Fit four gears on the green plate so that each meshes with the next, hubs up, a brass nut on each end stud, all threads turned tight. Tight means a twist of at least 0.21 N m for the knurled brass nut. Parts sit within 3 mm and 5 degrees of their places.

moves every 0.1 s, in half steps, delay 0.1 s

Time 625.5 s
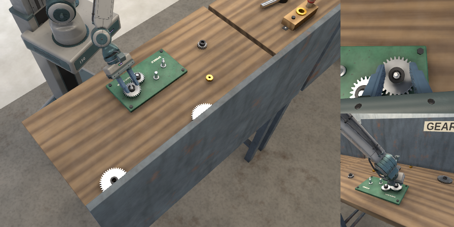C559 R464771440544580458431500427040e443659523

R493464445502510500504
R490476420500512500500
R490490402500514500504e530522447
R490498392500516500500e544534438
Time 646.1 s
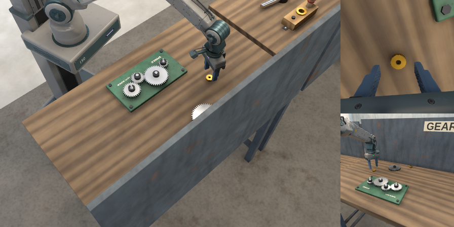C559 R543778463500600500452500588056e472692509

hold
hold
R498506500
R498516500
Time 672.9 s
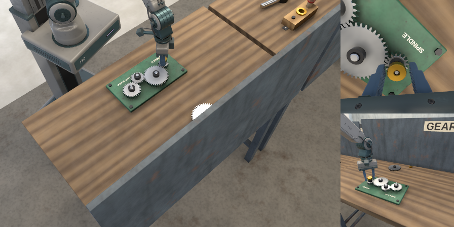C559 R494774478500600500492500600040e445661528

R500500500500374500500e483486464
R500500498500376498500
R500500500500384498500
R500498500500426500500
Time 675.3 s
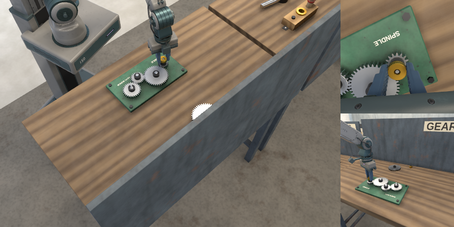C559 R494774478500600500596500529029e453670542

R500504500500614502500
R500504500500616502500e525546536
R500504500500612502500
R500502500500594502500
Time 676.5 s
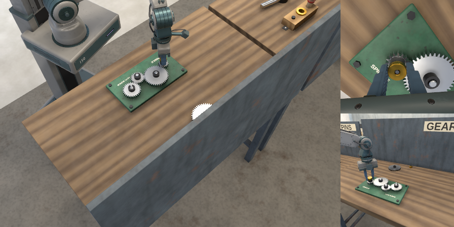C559 R494774478500600500510500400030e463689556

hold
R498502500500526500500
R498502500502550500500
R500502500502562500500
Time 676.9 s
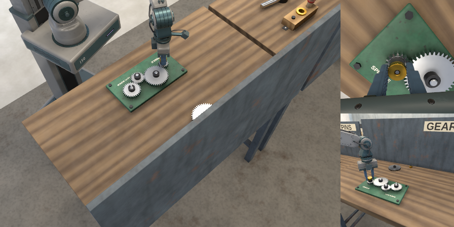C559 R494774478500600500497500400030e463690557

R500502500500564500500e510528510
R500502500500562502500
R500500500500558502500
R500500500502540500500
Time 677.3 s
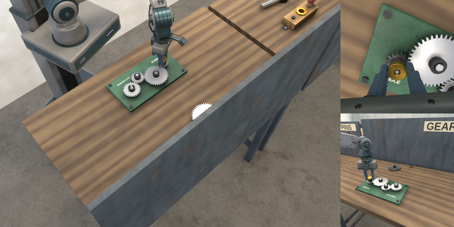C559 R494774478500600500460500408030e465694559

hold
hold
hold
R500500500500500500513
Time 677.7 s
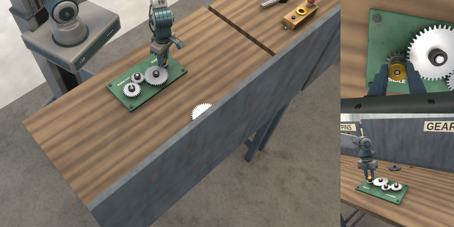C559 R494774478500600500445500416029e465695559

hold
hold
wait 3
R500494500
R498486500
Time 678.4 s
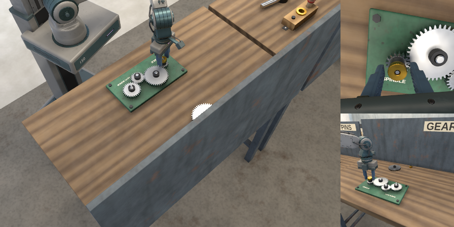C559 R494774478500600500445500416042e465695559

R501474494500498500500
R505464485498498498500e497488493
R511462468497500495500e504490482
R517468446494502491500e511492468
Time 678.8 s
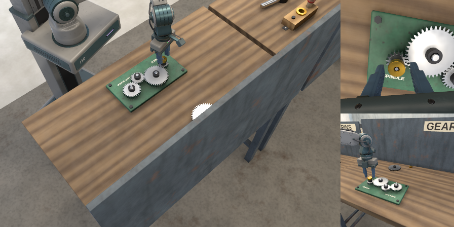C559 R495768476501600499446500416042e465693557

R525480421490504488503e520498451
R531492402489508485500e527506438
R535502393487508483500e531512429
R536504389487508483500e530514427
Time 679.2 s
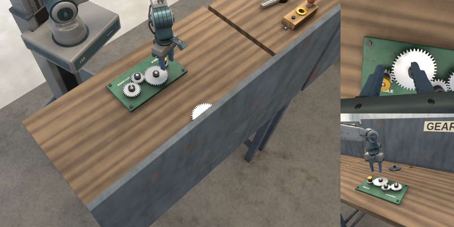C559 R499764462508599494443499418045e468693549

R534504389487510483503e526516426
R536504389486510481500e522518427
R536502389486510481500e520520426
R536502389485508483500e518522426
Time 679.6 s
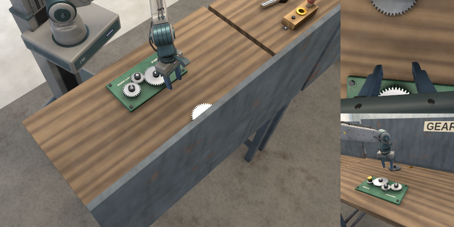C559 R507765439519597484438500421048e474696533

R536502389485508483503e514524423
R536504389485510483500e512528423
R534502389485510483500e508530422
R536502389485510483500e504530421
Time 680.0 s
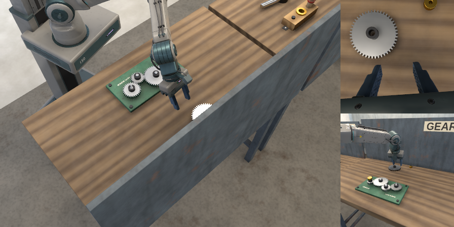C559 R515766413530591472433500426051e478703513

R536502389485510483504e500532420
R535502391485508483500e498536422
R531512400487508485500
R527522412488506487500
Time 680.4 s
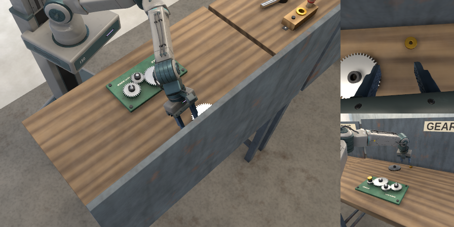C559 R522767390538584462428501430055e477710496

R522532433489504492500
R516542454493500496500
R510538473
R505530485498498500500
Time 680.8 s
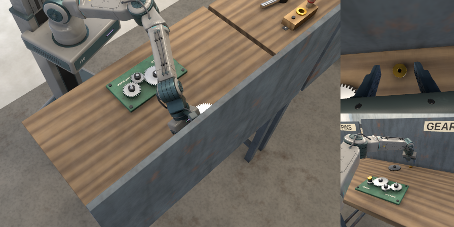C559 R526775378541580457427500432055e476717487

R501516494
hold
hold
R500500500
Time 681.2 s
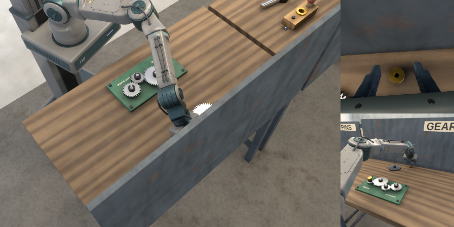C559 R526777377541580456427500431055e476718486

hold
R500504500
R502510502
R502520502e504514503
R501530504e505520503
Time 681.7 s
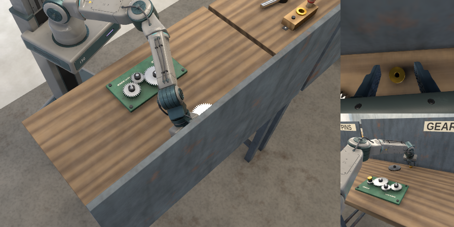C559 R526780377541580456427500431055e476719486

R502532502e504518503
R500524502e504516501
R500514500e502510502
R500506500e500502500
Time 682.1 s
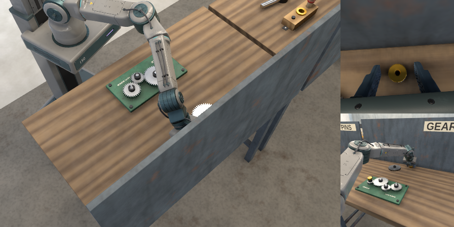C559 R526785377541580456427500431055e477723486

hold
hold
R500498500500500500460
R500498500500500500460
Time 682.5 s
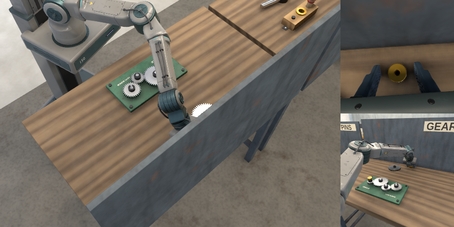C559 R526785377541580456427500431044e477722486

R500500500500500500460
R500500500500500500490
R500500500500500500490
R500500500500500500490
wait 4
R500492500
R500480500
R498460500
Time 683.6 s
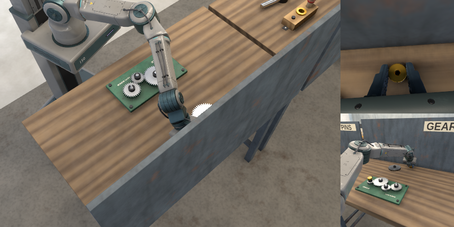C559 R526785377541580457427500431029e477722486

R498444502
R492434509e497466514
R482434519500498500500e499460522
R466448534e503458544
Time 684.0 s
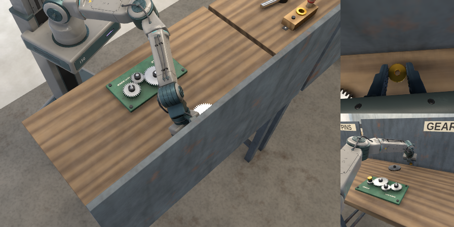C559 R525773378541580456428500431029e476714489

R453464549500496500500
R439484567500496500500
R429494577502494500500e501452574
R424500580502494500500
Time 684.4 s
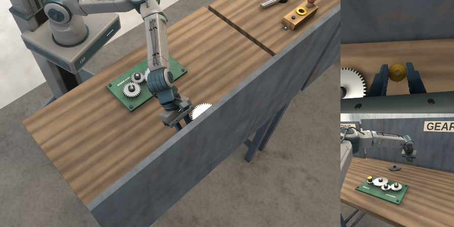C559 R517766387543580457429500429029e477706499

R424500580502494502500
R422502580500494502500e488456567
R422500580e486462565
R424500580502496500500e483464560
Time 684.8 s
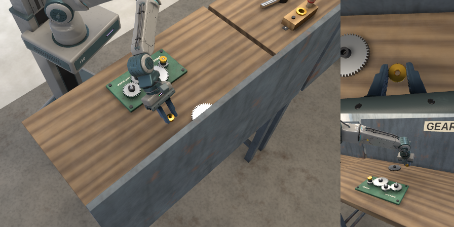C559 R501765404544580459432500426029e475696513

R424500580502494500500e480462555
R422500580502494500500e479464553
R422500580502494500500e477466552
R424498580500494500500e475468550
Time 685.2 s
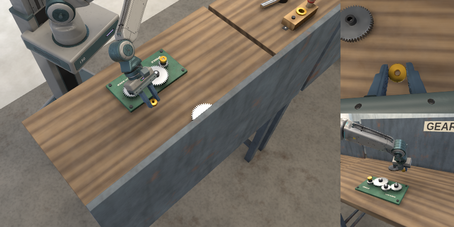C559 R483765422546580461435500424029e470687528

R426498578500494502500e474470548
R432500570502494502500e477472542
R443500557e479480532
R461500541500498500500
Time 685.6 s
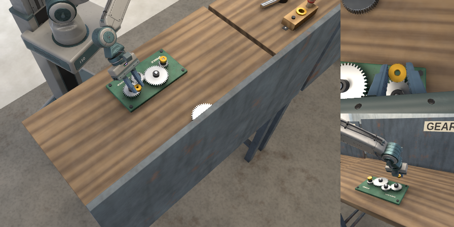C559 R468764437547580463438500421029e465682537

R476500526500498500500
R489500512
hold
hold
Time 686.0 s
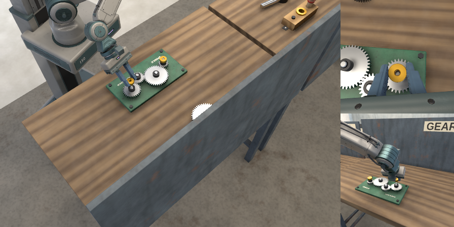C559 R464764442548580463439500421029e463680539

hold
R500504498
R500508498
R500514498
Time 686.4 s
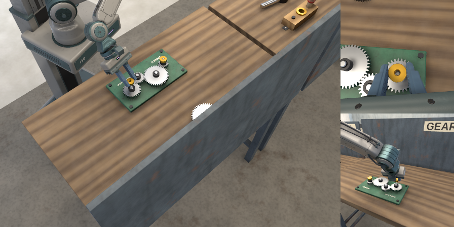C559 R464765442548580463439500421029e463680538

R500518500
R500520500
R500518500
R500514500
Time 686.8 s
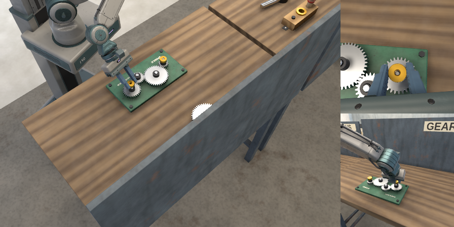C559 R464769442548580463439500421029e466683536

R498510500
R498506500
hold
hold
R500500500
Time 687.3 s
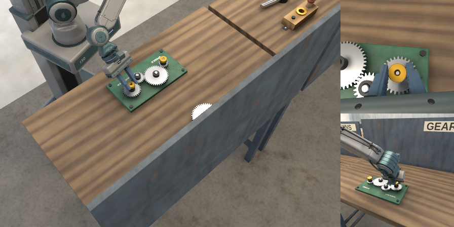C559 R464770442548580463439500421029e466683536

hold
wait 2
R498500498500500500517
hold
hold
